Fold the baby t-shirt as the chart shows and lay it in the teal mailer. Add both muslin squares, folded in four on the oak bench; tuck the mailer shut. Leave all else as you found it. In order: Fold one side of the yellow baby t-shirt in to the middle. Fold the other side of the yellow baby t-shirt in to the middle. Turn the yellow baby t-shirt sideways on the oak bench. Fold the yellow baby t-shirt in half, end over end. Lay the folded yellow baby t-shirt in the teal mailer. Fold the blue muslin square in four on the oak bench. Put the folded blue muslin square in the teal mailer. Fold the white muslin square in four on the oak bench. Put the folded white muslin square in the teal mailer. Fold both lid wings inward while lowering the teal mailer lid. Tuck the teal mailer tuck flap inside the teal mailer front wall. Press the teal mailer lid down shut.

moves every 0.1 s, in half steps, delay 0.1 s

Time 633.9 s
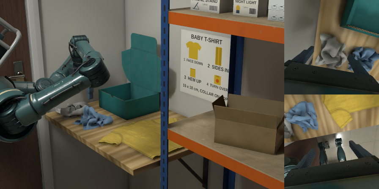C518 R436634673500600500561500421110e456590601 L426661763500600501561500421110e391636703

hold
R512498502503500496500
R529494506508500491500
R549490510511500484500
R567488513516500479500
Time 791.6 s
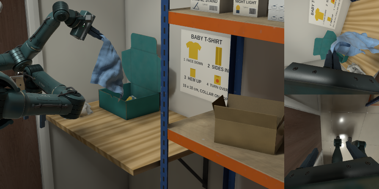C518 R386658659489599509577514438090e435615594 L457577694566556550455583466002e371598689

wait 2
R512498502503502494500
R539492510511504484500
R573480520524506472500e528480483
R603464526534508462500e540472473
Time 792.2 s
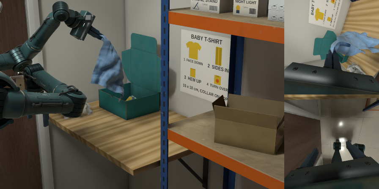C518 R395656662501598518577510437090e438613592 L457577694566556550455583466002e371598689

R621442528542508451500e547458466
R630418525547508446500e548454460
R624398520551508445500
R610386511551506447500
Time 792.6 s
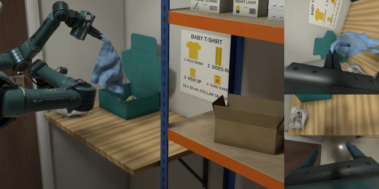C518 R425636667542574552575503434090e449603583 L457577694566556550455583466002e371598689

R587382503546502452500
R564394496540500461500
R542418494530500471500
R524448494518500481500
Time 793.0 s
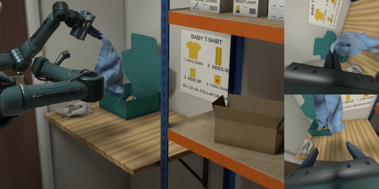C518 R437617667558547567575501434090e456593574 L457577694566556550455583466002e371598689

R509478498508500491500
hold
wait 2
R500500500
R503500505500500500460
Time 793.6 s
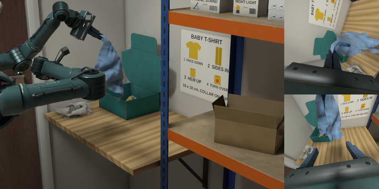C518 R438614666559542568575500434090e456592573 L457578694566556550455583466002e371598689

R509500514500502500460
R516502523500506500460e493506515
R522502533500508500460e488502522
R527504540500508500500e485488526
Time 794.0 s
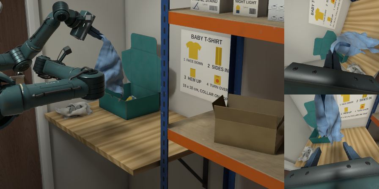C518 R441614671562542566573500432063e454592576 L457577694566556550455583466002e371598689

R528502542500508500500e483476527
R527502538500508500500
R523502531500506500500
R514500521500504500500e489488514
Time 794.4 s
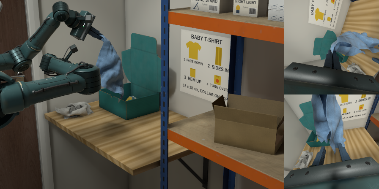C518 R447615679566542562569500427041e451589581 L457578694566556550455583466002e371598689

R506500509e495484505
Re497494504
hold
hold
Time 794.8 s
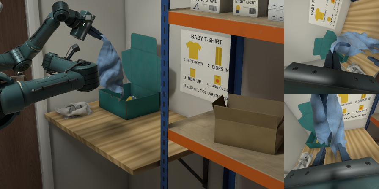C518 R448615681566542562568500427041e450588582 L457577694566556550455583466002e371598689

hold
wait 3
R500500500500500500493
hold
R500500500500500500493
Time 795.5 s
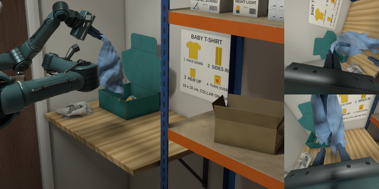C518 R448615681566542562568500427034e450588582 L457578694566556550455583466002e371598689

R500500500500500500493
R500500500500500500493
R500500500500500500493
R500500500500500500493
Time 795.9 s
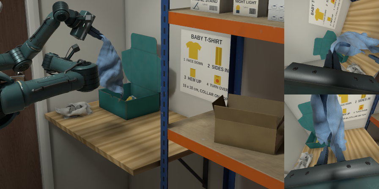C518 R448615681566542562568500427020e450588582 L457578694566556550455583466002e371598689

R500500500500500500493
R500500500500500500494
R500500500500500500495
R500500500500500500497
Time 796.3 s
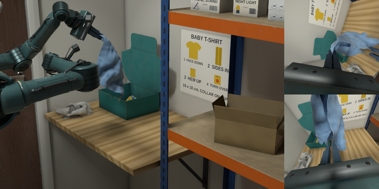C518 R448615681566542562568500427006e450588582 L457578694566556550455583466002e371598689

R500500500500500500497
hold
hold
R500500500500500500497
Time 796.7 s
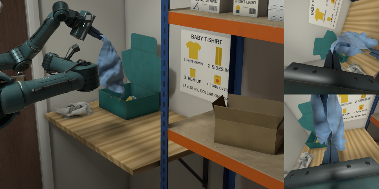C518 R448615681566542562568500427002e450588582 L457578694566556550455583466002e371598689

hold
hold
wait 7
R503498493494498499500 L496506501
R509498485489494496500 L490512500
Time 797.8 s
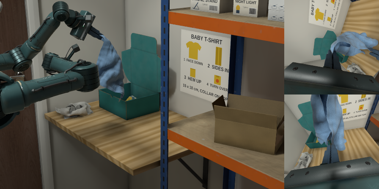C518 R448615680566543562568499427002e451587582 L457578694566556550455583466002e371599689

R516498481481492492500 L486518499498500502500
R519498475476490489500 L482524501497500504500
R520498471476490489500 L482526501497500504500
R520498471476490489500 L482526501
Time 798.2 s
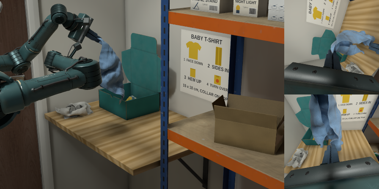C518 R451614676565547559573484433002e453583577 L454582694565558549454582465002e368602691

R519498473474488489500 L482526499499498504500
R519498473474488489500 L482526499497500504500
R520496471476490489500 L485526495497500504500
R517496473475490491500 L487526493497500504500
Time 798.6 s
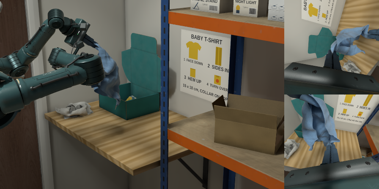C518 R456614670564553556576466444002e455578572 L450588693564560548452580463002e365606692

R519496473473490491500 L489528492497498504500
R519496473474488489500 L489528492
R519498473476488489500 L489526492496498501500
R517498475478486490500 L489526492
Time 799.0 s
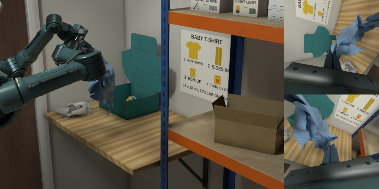C518 R460613664564558550577451459002e456574567 L447594692562562548451578462002e363610692

R517496475477484492500 L489526492496498501500
R517494475477482492500 L487528491496498501500
R517496477477482493500 L487528491496498499500
R515496476477482493500 L489528492496498499500
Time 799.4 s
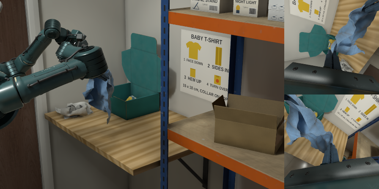C518 R464612658562562548577440478002e458570561 L445600690561564546452577458002e361614693

R515496476479482492500 L491528492496498501500
R515496474479482492500 L489528492
R515494474479482492500 L489528492498498502500
R515494476479482494500 L489528492496496501500
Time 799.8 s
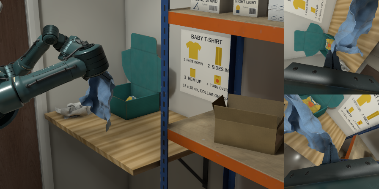C518 R467611653559566546575434499002e459567555 L443606688561565546452576456002e359618692

R512498482481484494500 L493522495
R509498485487488495500 L494518497
R505498493493494497500 L496510497498500500500
hold
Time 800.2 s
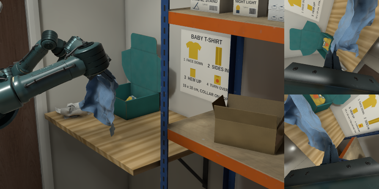C518 R469610649557569544572432515002e459566552 L441610687560566545452575454002e357621692

R500500500
hold
hold
hold
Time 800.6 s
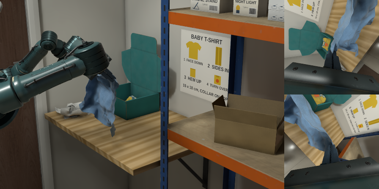C518 R469610649557569544571432515002e459566553 L441610687560567545452574453002e358621692

hold
hold
hold
hold
hold
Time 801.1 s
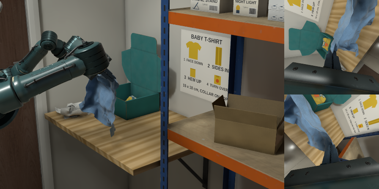C518 R469610649557569544571432515002e459566553 L441610687560567545452574453002e358621692

hold
L500500502
L497500506
L492500509
L492500509
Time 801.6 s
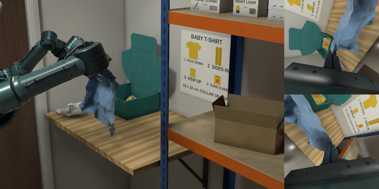C518 R469610649557569544571432515002e459566553 L440610688560566545452574453002e357621693

L492500509
L494500509
L494500509
L492500511
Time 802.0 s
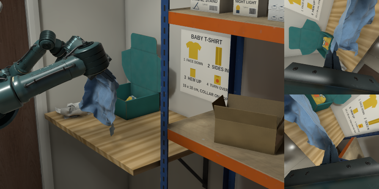C518 R469610649557569544571432515002e459566553 L439610690560567545452574453002e355621694

L492500509
L492500509
L494500509
L494500511
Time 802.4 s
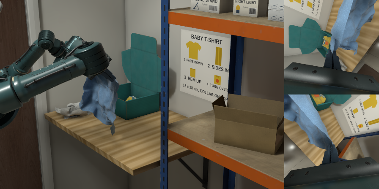C518 R469610649557569544571432515002e459566553 L437610692560567545452574453002e353621695

L492500511
L492500509
R500500500 L500500500
hold
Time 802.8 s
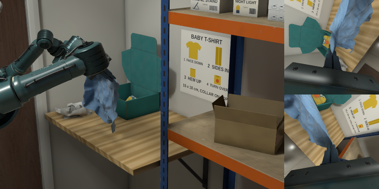C518 R469610649557569544571432515002e459566553 L436610693560567545452574453002e351621695

hold
hold
hold
hold
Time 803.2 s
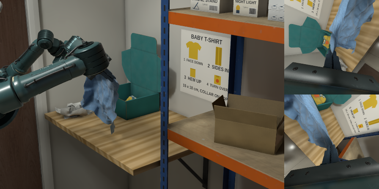C518 R469610649557569544571432515002e459566553 L436610693560567545452574453002e352621695

hold
hold
hold
hold
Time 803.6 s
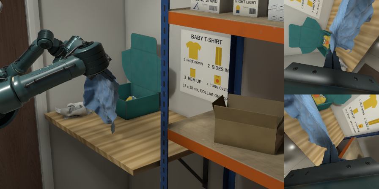C518 R469610649557569544571432515002e459566553 L437610693560567545452574453002e352621695

hold
hold
hold
hold
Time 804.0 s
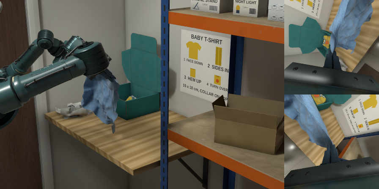C518 R469610649557569544571432515002e459566553 L437610693560567545452574453002e352621695

hold
hold
hold
hold
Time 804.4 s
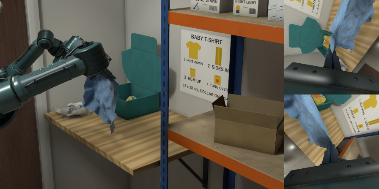C518 R469610649557569544571432515002e459566553 L437610693560567545452574453002e352621695

hold
hold
hold
hold
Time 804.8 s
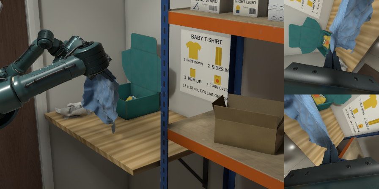C518 R469610649557569544571432515002e459566553 L437610693560567545452574453002e352621695

hold
hold
hold
hold
hold
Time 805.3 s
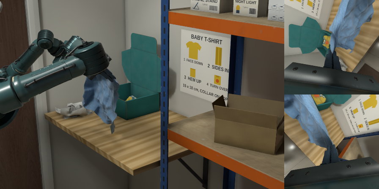C518 R469610649557569544571432515002e459566553 L437610693560567545452574453002e352621695

hold
hold
hold
hold
R504492503502502500500 L491500496499496494540
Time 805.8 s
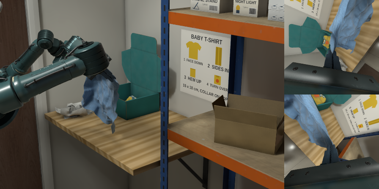C518 R469610649557569544571432515002e459566553 L436610693560566545453575453002e352621695

R507482505504502503500 L481502492496490487540
R509470508506504503500 L474504487494486478540
R510466510506504503500 L470504484493484474540
R512464512506504503500 L471506482491484472540
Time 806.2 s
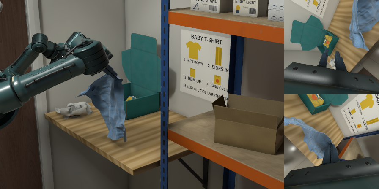C518 R471605651557569544573433511002e458565553 L431611690565559548468578446031e347627694

R512464512508504502500 L475508483491482472539
R512466512507506503500 L480508488491482472500
R512466512507506503500 L485508491491484472500
R513466515507504503500 L491512492483488474500
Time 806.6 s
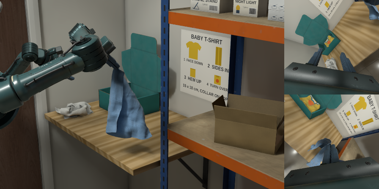C518 R474597653557568546575434504002e457563554 L427613687570548553493578438067e341635692

R513468517507504503500 L496514491476492479500
R513470517507504503500 L500514488473496481500
R511470514508504502500e488480510 L503516486473496481500
R513470515508506502500e486476509 L503516484471496480500
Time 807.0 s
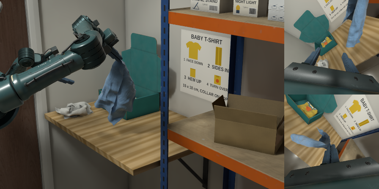C518 R477590657557567548577436498002e455560556 L426616685575547547508564424070e338642688

R511470516507506503500e489484514 L505516483471496480500
R510472520507504503500e491492515 L507518483473496483500
R510472522509504504500 L510520482473496481500
R510474524510504502500 L510518480473496481500
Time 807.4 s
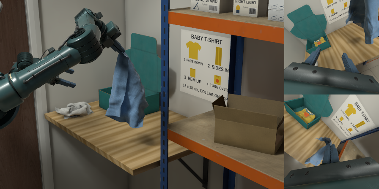C518 R479584661557566549578438491002e453558559 L428620681581544539518544412070e336649681

R507474526510504502500 L510518478471496480500
R506474530511504504500 L512520478471496480500
R506474532511506504500 L515522476473496481500
R506476532510506502500 L517522475473496481500
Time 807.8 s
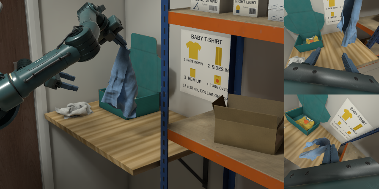C518 R481578668557563552579441484002e451558565 L431624676586540533526521406070e333656673

R504478531510504502500 L517522475473496481500
R503482527508504502500 L516518479479498484500
R502486521506502501500 L513514484484498489500
R502492511 L506508491491498494500
